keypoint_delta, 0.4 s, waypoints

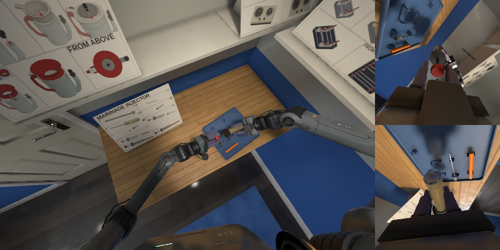R 273 724 254, -58 81 8, 35 33 -88, 32. L 157 701 198, 88 19 44, -6 -86 51, 44. Base. Head -9 69. Camera 873, 0 93 36, 100 0 0

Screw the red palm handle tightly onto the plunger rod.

R501500500510510472487489528 L501500500502534479496465520 B500500500 E500500
